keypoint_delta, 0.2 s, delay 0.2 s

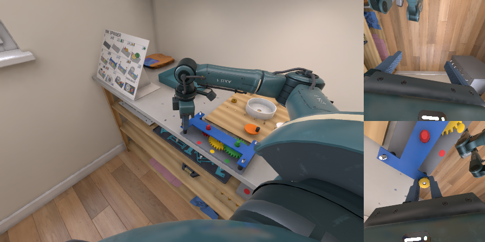R 13 395 427, 0 100 0, 9 0 -100, 25. L -370 304 -31, 0 100 0, -81 0 -59, 110. Base. Head -36 42. Camera 455, 0 67 75, 100 0 0

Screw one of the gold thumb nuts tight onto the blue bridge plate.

R500500500502500510498500490 B500500500
